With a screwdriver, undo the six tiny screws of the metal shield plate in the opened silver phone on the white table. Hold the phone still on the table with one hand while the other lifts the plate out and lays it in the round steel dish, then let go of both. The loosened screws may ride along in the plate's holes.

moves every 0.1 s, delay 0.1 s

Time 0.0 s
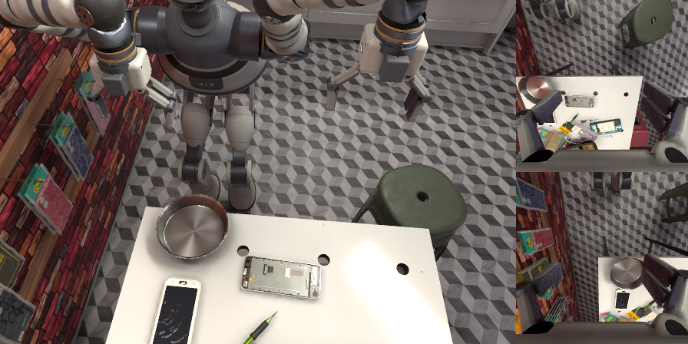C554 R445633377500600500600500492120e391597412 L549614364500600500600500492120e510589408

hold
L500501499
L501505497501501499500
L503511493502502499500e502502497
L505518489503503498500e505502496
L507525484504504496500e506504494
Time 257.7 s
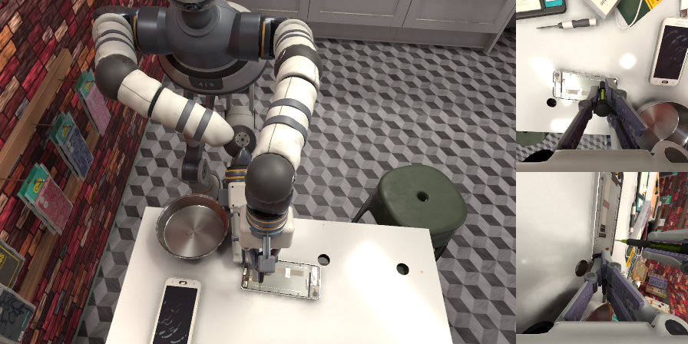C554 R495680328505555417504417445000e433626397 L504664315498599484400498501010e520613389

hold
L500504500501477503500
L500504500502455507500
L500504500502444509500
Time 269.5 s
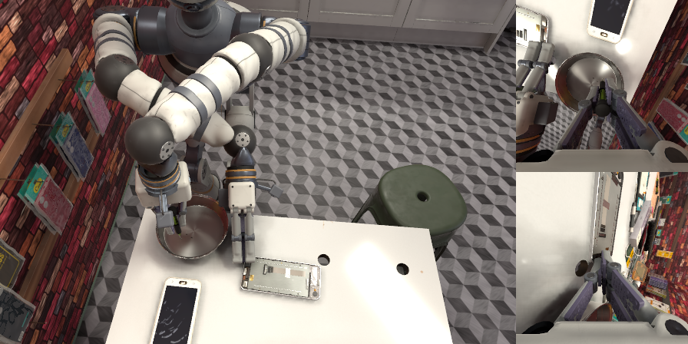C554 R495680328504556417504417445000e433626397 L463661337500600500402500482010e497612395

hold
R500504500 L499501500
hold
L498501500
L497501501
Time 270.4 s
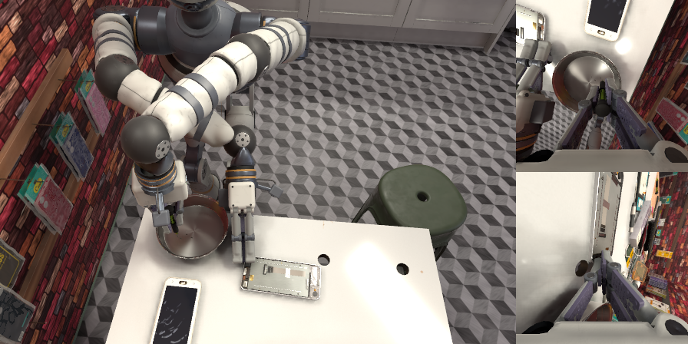C554 R495680328504555417503417445000e433626397 L461661338500600500402500482010e496612395

L499494500
hold
L500500499501500500500
R500504500
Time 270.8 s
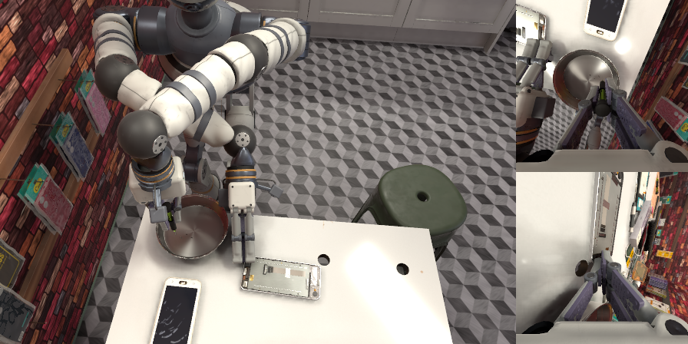C554 R495680328504556417504417445000e433626397 L460659338500600499402500482010e495612395

hold
R500503500
L503498499499500500500
L507493497498500501500
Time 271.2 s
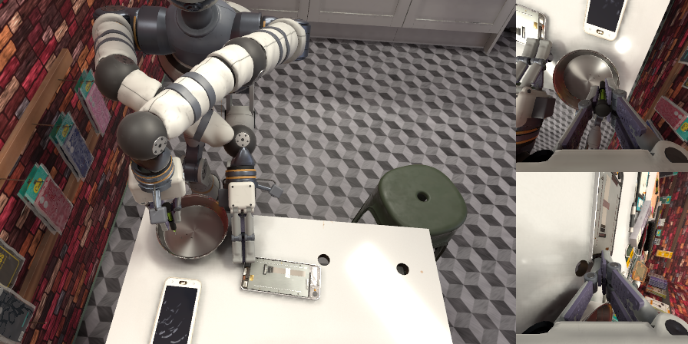C554 R495680328504556417504417445000e433626397 L460659338500600500402500482010e494614395

L516486494497500501500
R500504500 L525481490496500502500
L535481485495500502500
L542486482495500501500
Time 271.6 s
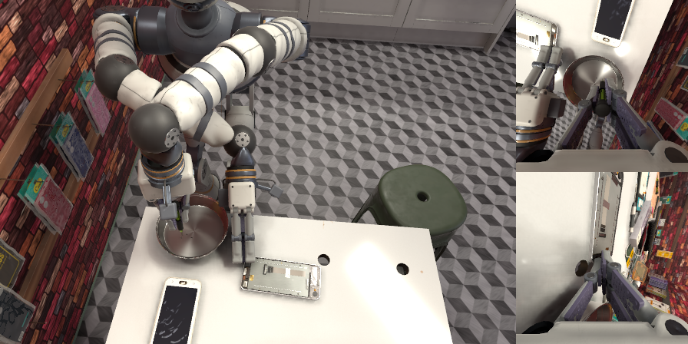C554 R495680328505556417503417445000e433626397 L466654336499600496402498482010e500608396

L546493480495500500500
L548497478496500499500
L548500478496500499500
R500503500 L546504479496500499500
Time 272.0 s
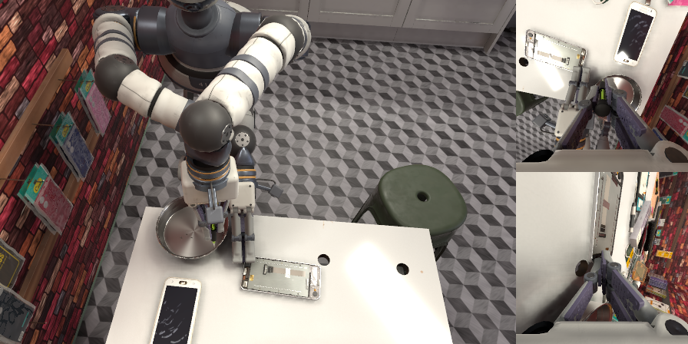C554 R495680328505555417504417445000e433626397 L485650328497599489402496482010e512603396

L542507482496500499500
L538511484
L533514486498499499500
L528517487
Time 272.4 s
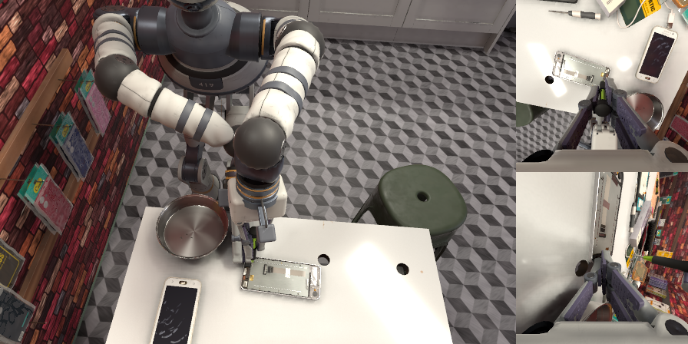C554 R495680328505556417504417445000e433626397 L503653321498599485402496483010e521605394

L521517488
L516518488
L510515490
L505511493
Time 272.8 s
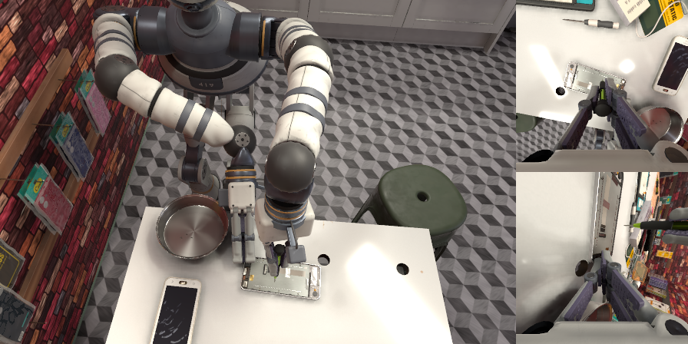C554 R495680328505556417504417444000e433626397 L512660316499599484402496482010e525610391

L502506496
hold
hold
L500501500
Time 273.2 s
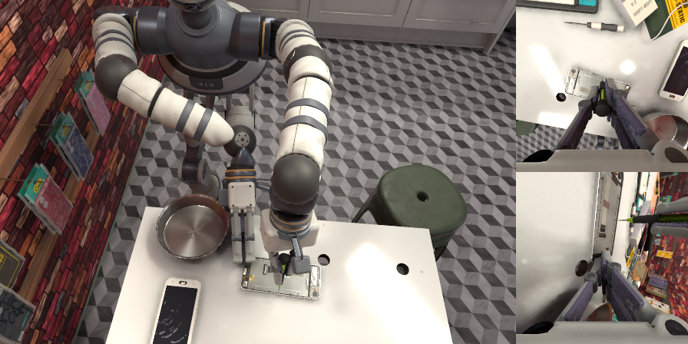C554 R495680328505556417504417444000e433626397 L514663314499599484402496482010e525613389

hold
R500504500
L500500499501501500500
L500501499501507499500
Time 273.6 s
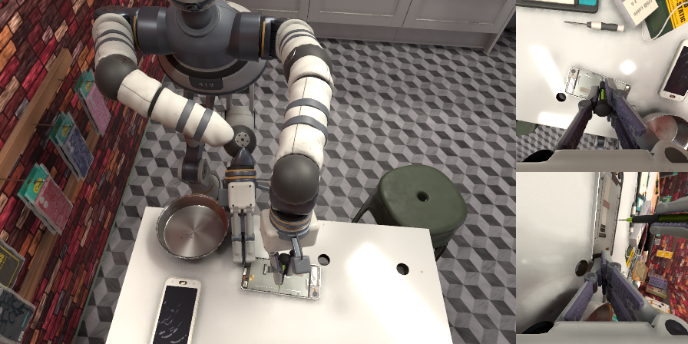C554 R495680328505555417504417445000e433626397 L514663314499599484402496482010e524614389

L500503499500511498500
L501502499499509498500
R500503500 L501502500
L500502500
